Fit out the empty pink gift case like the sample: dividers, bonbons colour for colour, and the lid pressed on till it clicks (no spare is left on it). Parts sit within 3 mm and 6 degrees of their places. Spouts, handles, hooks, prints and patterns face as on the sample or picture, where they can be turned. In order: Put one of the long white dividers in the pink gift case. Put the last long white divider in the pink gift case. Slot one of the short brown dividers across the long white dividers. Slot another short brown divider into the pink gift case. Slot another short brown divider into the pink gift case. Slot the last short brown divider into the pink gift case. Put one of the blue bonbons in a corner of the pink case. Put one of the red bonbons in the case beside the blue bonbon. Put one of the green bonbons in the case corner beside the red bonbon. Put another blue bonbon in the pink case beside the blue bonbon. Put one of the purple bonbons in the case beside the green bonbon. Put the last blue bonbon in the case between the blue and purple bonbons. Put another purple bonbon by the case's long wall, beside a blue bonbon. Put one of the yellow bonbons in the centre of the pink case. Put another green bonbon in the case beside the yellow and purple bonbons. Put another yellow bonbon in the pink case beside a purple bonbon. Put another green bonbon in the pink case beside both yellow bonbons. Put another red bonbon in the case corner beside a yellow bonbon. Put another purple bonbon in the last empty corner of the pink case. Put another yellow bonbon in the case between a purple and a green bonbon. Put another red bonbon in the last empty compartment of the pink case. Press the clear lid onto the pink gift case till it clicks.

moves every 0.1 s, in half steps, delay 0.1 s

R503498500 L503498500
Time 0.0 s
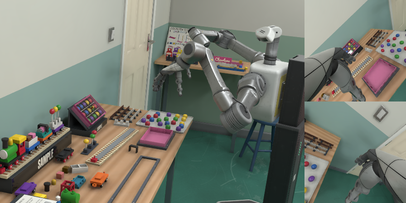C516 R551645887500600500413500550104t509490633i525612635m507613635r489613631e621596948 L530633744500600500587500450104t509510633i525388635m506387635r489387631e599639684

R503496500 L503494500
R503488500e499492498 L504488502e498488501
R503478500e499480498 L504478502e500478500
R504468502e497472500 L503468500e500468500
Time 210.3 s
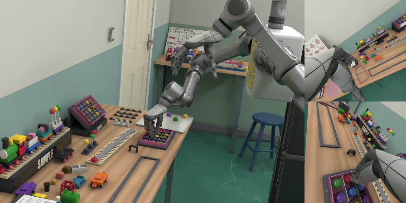C516 R513687745500600500415500447000t517543635i518554635m507548570r489546562e573614835 L541575589500600500599500488104t509510633i525388635m506387635r489387631e627582559

R469510510t501507498i501495498
R487514506t501507498m500499502r500499502
Rt501506498i501495498m500499502r500499502
hold
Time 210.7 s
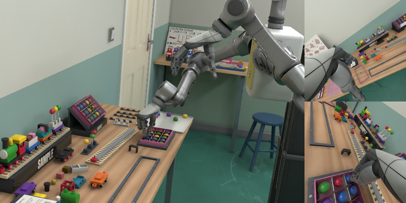C516 R507689747500600500415500447000t517543635i518555635m507548572r489545564e572614834 L540575589501600500599499488104t509510633i525388635m506387635r489387631e627582559

R501498502t501504499i501495499m500500501
hold
R501502502t501504498
R504510502t501504498i501496498
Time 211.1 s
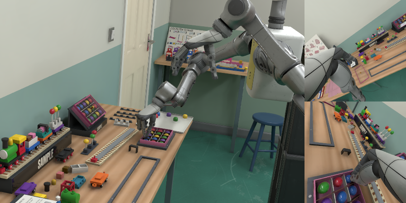C516 R507689747500600500415500447000t517543635i518556636m507547573r489545565e572615834 L540575589501600500599500488104t509510633i525388635m506387635r489387631e627582559

R505514503
R504510502i500496499
R501506502i500496499
hold
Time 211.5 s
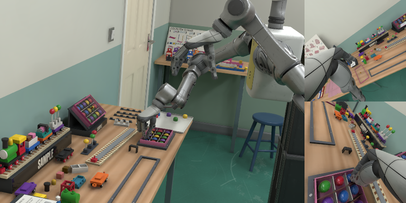C516 R507692747500600500415500447000t517543634i518556636m507547573r489545565e572616833 L540575589501600500599500488104t509510633i525388635m506387635r489387631e627582559

R500500503t501505499i501494498
R498500501
R500498500i500497499
R501494502t501506498i500498499m500500501r500500501
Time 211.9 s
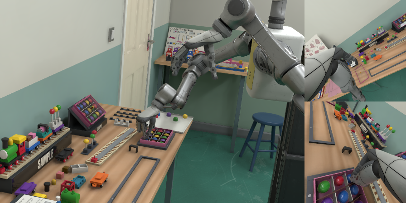C516 R507692747500600500415500447000t517542635i519554635m507547573r489545565e572616833 L540575589501600500599500488104t509510633i525388635m506387635r489387631e627582559

R501484502t501506499m500500502r500500502e491484505
R503468503m500500503r500499503
R509456516
R521448537t501505499i500501500m500500503r500500502
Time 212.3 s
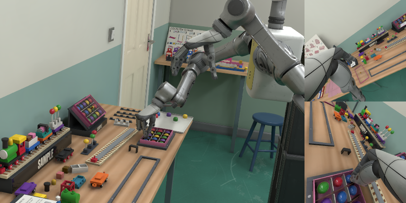C516 R507687747499600500415500447000t517541635i518553635m507547576r489544567e571612836 L540575589501600500599499488104t509510633i525388635m506387635r489387631e627582559

R533450561t501504499r500500502
R543460579m500500503r500500502
R547470586r500500502
R547472589r500500502e560440562
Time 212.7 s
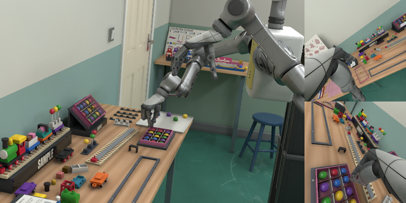C516 R514678761499600500415500447000t517541635i518554635m507547579r489544570e582602850 L540575589501600500599500488104t509510633i525388635m506387635r489387631e627582559

R545472587m500500501
R545472587t501503499i500502500
R545472587499498498500
R547472589
